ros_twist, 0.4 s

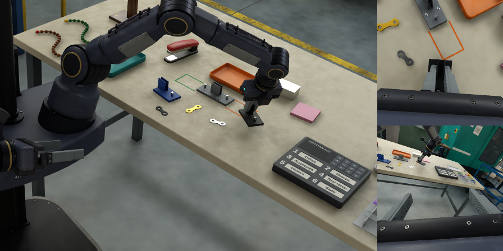R 425 -81 236, 17 97 -18, 90 -7 44, 110. L 362 595 66, -36 14 -92, 36 93 0, 14. Camera 1338 -636 1111, -57 57 -59, 64 76 12

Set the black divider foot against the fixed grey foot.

right_twist: {linear: {x: 0.000, y: 0.000, z: 0.000}, angular: {x: 0.00, y: 0.00, z: 0.00}}
right_gripper: {position: 0.110}
left_twist: {linear: {x: -0.014, y: 0.016, z: 0.001}, angular: {x: -0.01, y: 0.00, z: -0.72}}
left_gripper: {position: 0.000}
